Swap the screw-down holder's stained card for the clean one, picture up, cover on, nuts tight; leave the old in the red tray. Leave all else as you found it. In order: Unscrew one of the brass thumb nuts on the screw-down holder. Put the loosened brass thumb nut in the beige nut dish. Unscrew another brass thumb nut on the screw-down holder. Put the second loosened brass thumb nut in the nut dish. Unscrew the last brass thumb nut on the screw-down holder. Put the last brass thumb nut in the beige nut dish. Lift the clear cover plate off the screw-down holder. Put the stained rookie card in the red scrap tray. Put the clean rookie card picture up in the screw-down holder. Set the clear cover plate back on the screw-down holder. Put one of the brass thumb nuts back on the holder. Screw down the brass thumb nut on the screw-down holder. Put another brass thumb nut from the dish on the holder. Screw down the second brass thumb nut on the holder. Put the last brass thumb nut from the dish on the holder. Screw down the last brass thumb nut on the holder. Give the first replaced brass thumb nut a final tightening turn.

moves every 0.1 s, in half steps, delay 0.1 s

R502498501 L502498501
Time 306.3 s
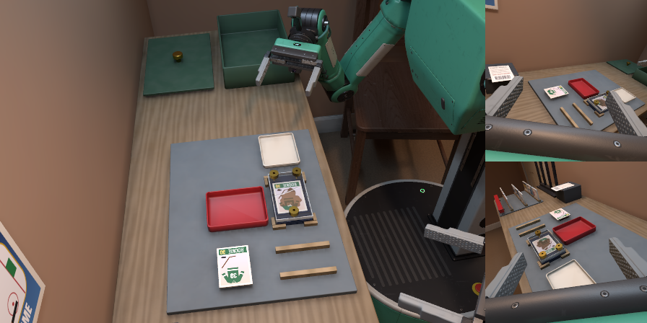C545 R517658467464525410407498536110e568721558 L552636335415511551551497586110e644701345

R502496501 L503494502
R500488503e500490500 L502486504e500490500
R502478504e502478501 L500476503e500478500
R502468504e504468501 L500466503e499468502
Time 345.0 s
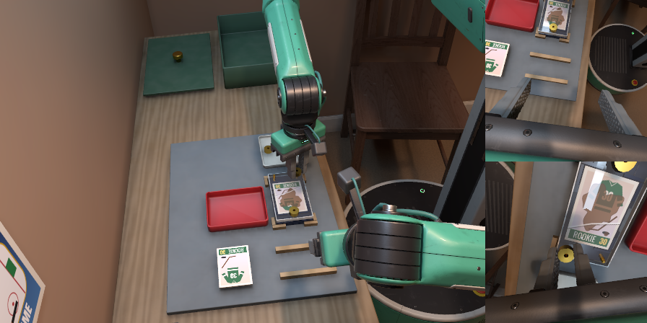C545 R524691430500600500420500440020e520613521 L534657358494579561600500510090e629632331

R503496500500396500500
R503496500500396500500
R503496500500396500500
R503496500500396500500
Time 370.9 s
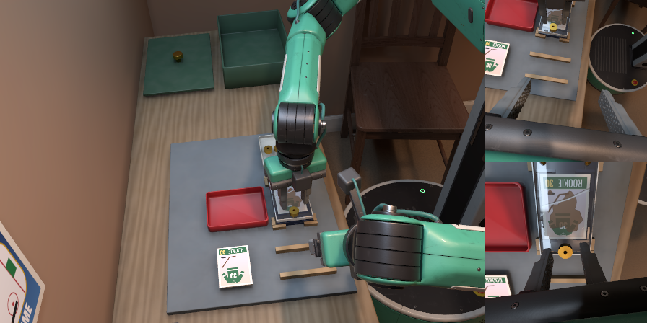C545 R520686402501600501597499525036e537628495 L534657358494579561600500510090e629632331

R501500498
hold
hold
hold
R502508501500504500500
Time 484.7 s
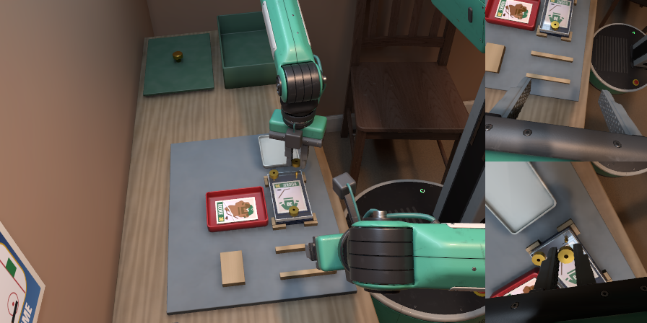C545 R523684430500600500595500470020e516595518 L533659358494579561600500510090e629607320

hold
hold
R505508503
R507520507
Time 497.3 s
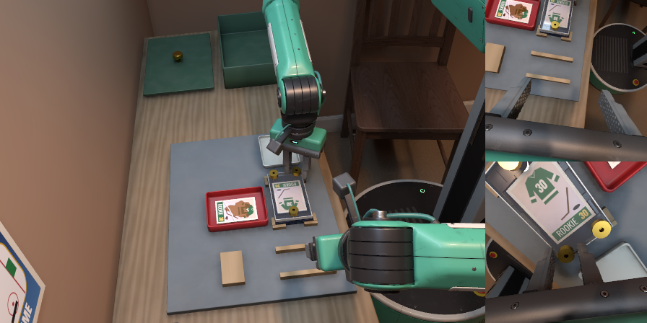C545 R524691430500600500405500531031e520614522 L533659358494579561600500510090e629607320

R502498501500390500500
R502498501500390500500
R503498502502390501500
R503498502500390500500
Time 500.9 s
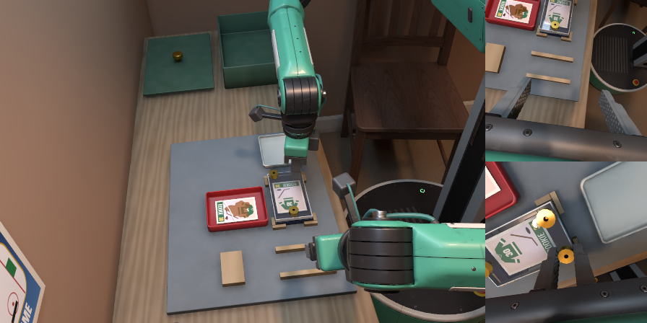C545 R523691430500600500526500597020e524625523 L533659358494579561600500510090e629607320

R503500502498608499500
R503500502499602502500
R503500502500562500500
R503500502500522500500
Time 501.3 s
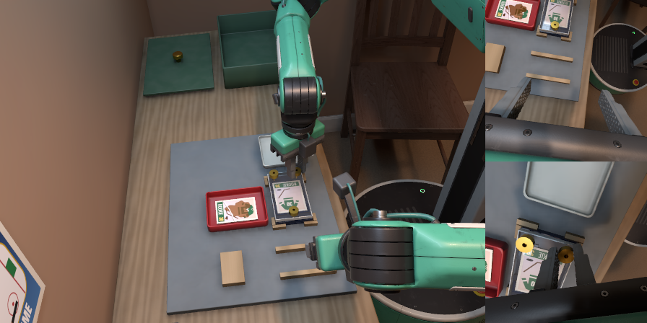C545 R523691430500600500584500555020e529633524 L533659358494579561600500510090e629607320

hold
hold
R503500502500500500511
hold
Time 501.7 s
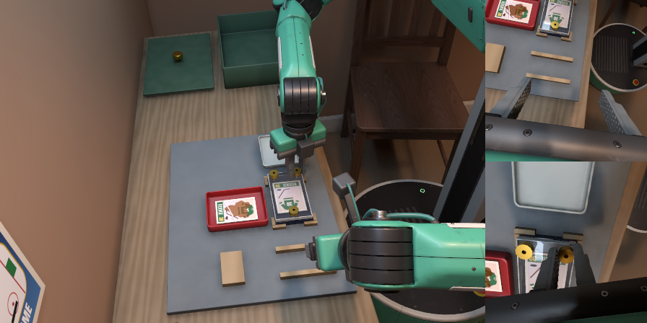C545 R523691430500600500592500538020e530634524 L533659358494579561600500510090e629607320

hold
hold
R500498503499492502500
R500498503499452502500
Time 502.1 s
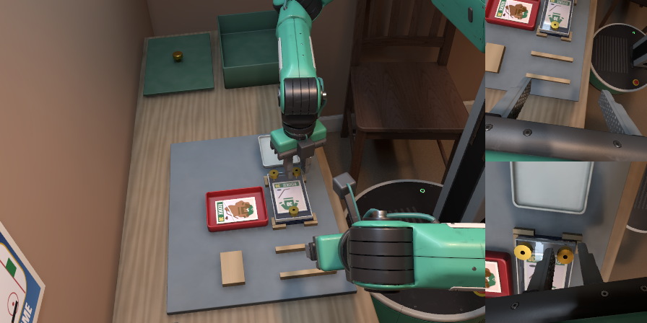C545 R524691430500600500592500539031e530634524 L533659358494579561600500510090e629607320

R502498501500412500500
R502496501501394498500
R502496501500390500500
R502496501500390500500
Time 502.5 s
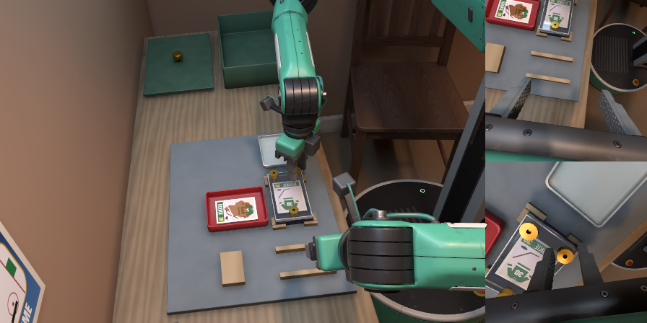C545 R524691430500600500549500587031e527629524 L533659358494579561600500510090e629607320

R502498501500392500500
R502498501500392500500
R500498503500390500500
R502496501500390500500
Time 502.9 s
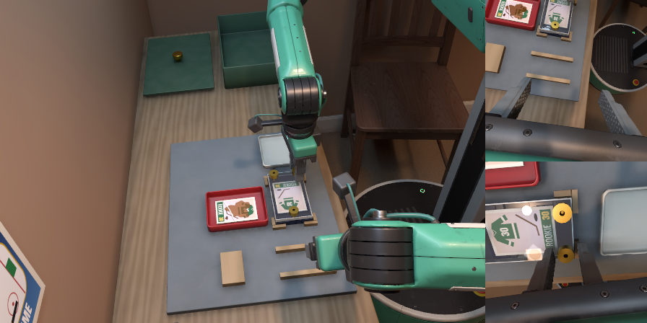C545 R524691430500600500469500595031e523622523 L533659358494579561600500510090e629607320

R502498501500392500500
R502498501500390500500
R500498503500390500500
R500496503500390500500
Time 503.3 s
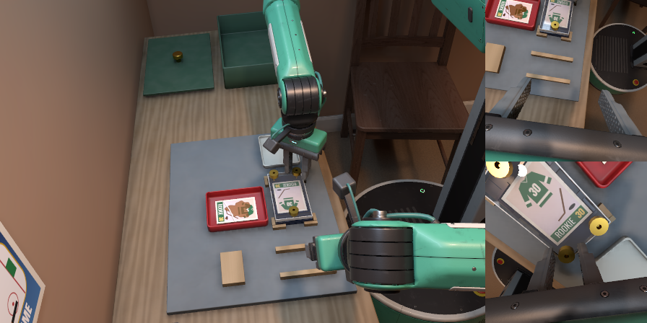C545 R524691430500600500414500550031e520615522 L533659358494579561600500510090e629607320

R502496501500392500500
R503498502500390500500
R502498501500390500500
R502498501502390501500
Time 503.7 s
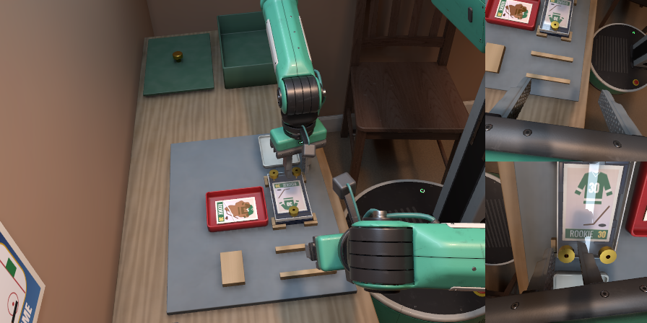C545 R524691430500600500405500470031e519610520 L533659358494579561600500510090e629607320

R502498501502392501500
R502498501500390500500
R500498503501392498500
R502496504500390500500
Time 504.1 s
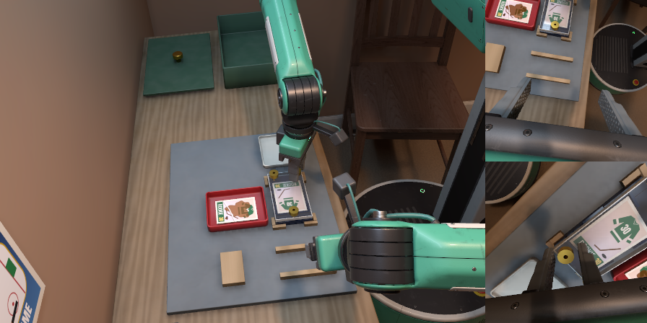C545 R524691430500600500468500405031e518605518 L533659358494579561600500510090e629607320

R503498502500390500500
R502498501502392501500
R500498500502400501500
R502498501500436500500
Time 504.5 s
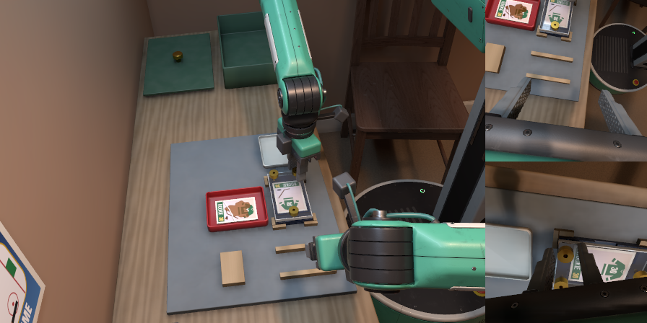C545 R523691430499600500548501412031e517601517 L533659358494579561600500510090e629607320

hold
hold
R502498504500500500470
hold
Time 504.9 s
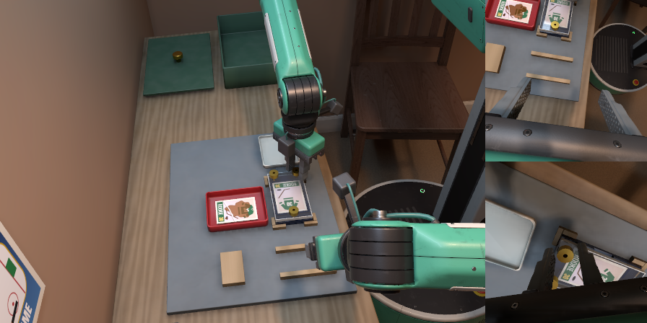C545 R523691430500600500563500423031e517600517 L533659358494579561600500510090e629607320

hold
R502498501
R502498501500508500500
R502498501500546500500
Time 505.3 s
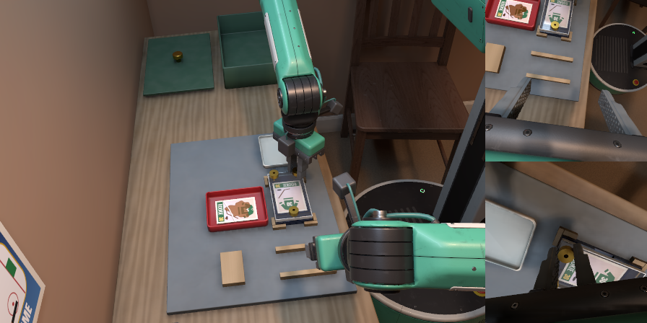C545 R524691430500600500563500422020e517600517 L533659358494579561600500510090e629607320

R502498501500588500500
R502498501498606499500
R502498501498610499500
R500498503500610500500
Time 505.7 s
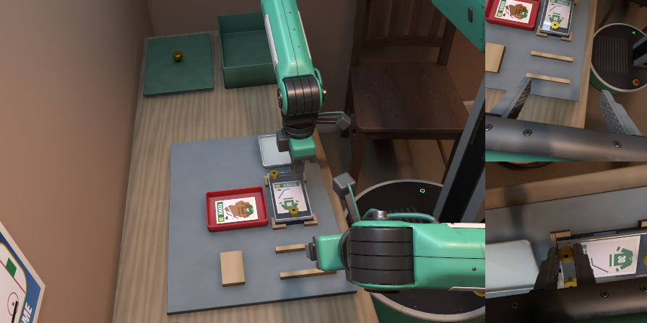C545 R524691430500600501503501400020e517603517 L533659358494579561600500510090e629607320

R500498503499608502500
R502498504499608502500
R502498504497608500500
R500498503497610500500
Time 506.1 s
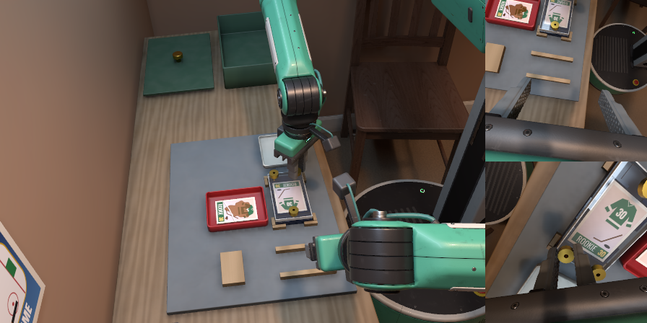C545 R524691430500600501436501423020e518606519 L533659358494579561600500510090e629607320

R500498503500610500500
R500498503500608500500
R503500502499610502500
R503500502499610502500
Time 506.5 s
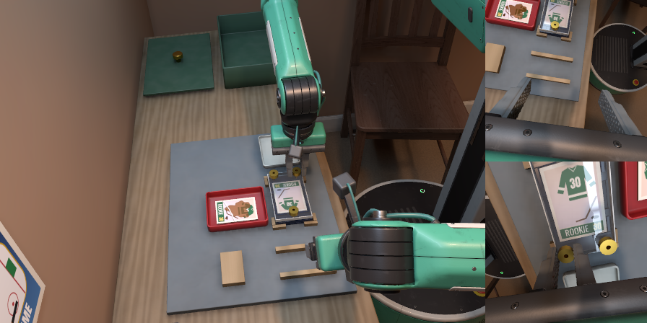C545 R523691430500600500400500507020e519611520 L533659358494579561600500510090e629607320

R503500502500608500500
R503500502500608500500
R502500504500610500500
R502500504500610500500
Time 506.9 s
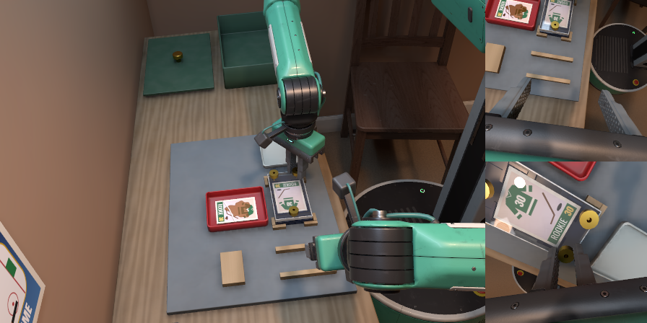C545 R523691430500600500437500578020e521616522 L533659358494579561600500510090e629607320

R502500504500610500500
R502500504499610502500
R502500504500608500500
R502500504500608500500
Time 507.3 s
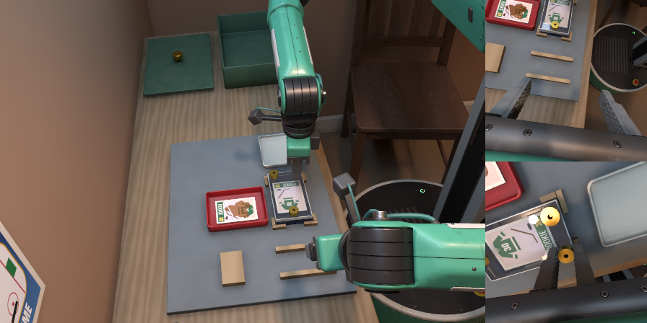C545 R523691430500600500516500599020e523623523 L533659358494579561600500510090e629607320

R502500504500602500500
R502500504500564500500
R503500502500524500500
R503500502
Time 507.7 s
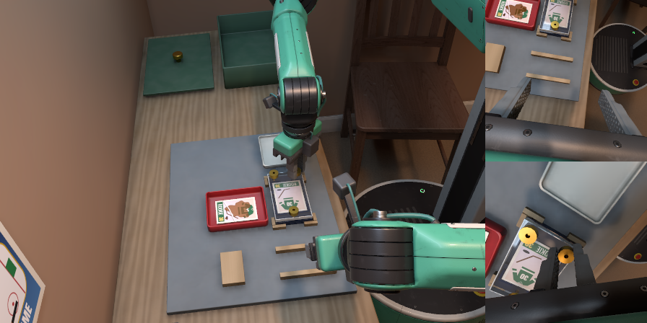C545 R523691430500600500568500573020e527629524 L533659358494579561600500510090e629607320

hold
R503500502500500500513
hold
hold
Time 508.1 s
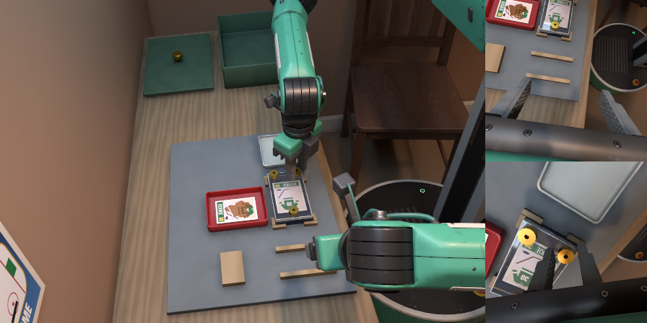C545 R524691430500600500569500573033e527629524 L533659358494579561600500510090e629607320

hold
R502494501500498500500
R502480501500488500500
R502466501500472500504
R498468503500442500500
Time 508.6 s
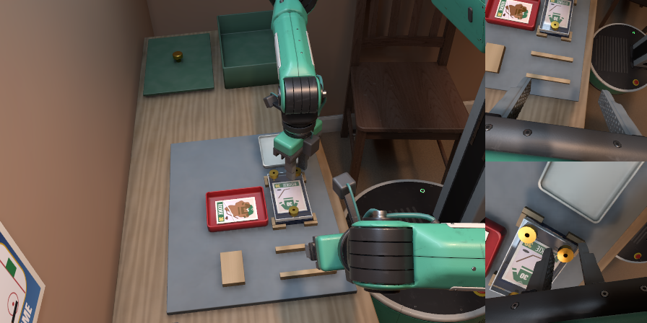C545 R524690430500600500566500575033e526628524 L533659358494579561600500510090e629607320

R493480503500414500500
R490492500500402500500
R486498500500402500500
R484498501500402500500
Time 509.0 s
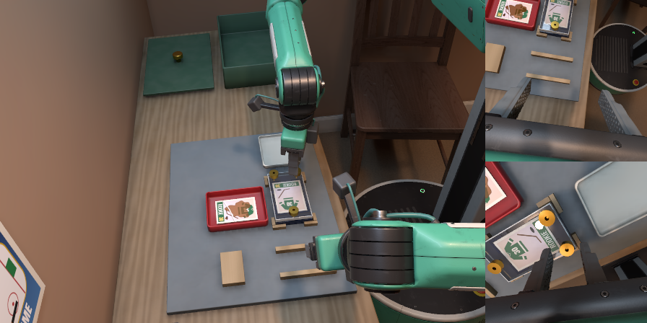C545 R522686430500600500514500599037e522621523 L533659358494579561600500510090e629607320

R486498500500400500500
R486498500500400500500
R483498500500400500500
R484500501500400500500
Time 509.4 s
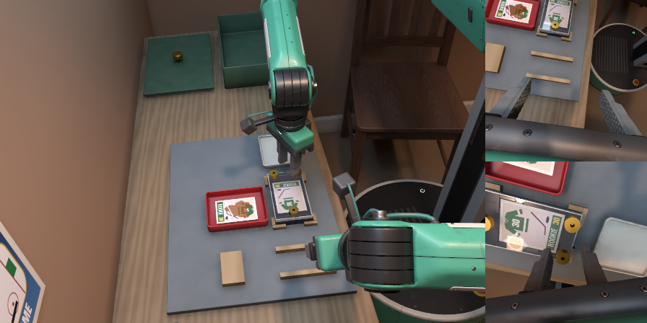C545 R518686430500600500442500581037e520614522 L533659358494579561600500510090e629607320

R484500501500400500500
R484498501500400500500
R486498500500402500500
R486500500500404500500
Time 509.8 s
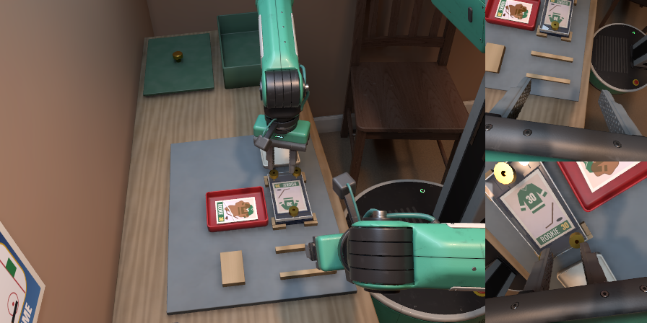C545 R514686430500600500402500519037e518610521 L533659358494579561600500510090e629607320

R487500501500410500500
R490498500500426500500
R492498501500448500500
R496498502500472500500
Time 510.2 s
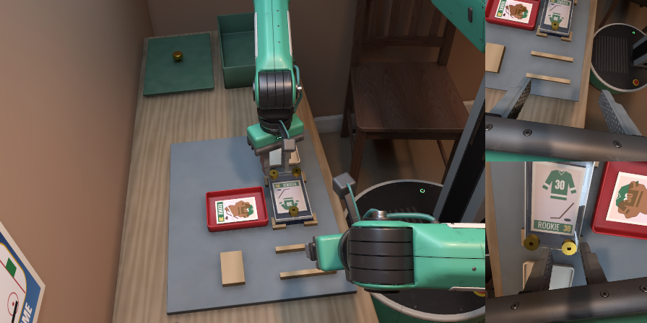C545 R511686429500600500411500455037e518606519 L533659358494579561600500510090e629607320

hold
hold
R503506502500490500500
R500516503500480500500
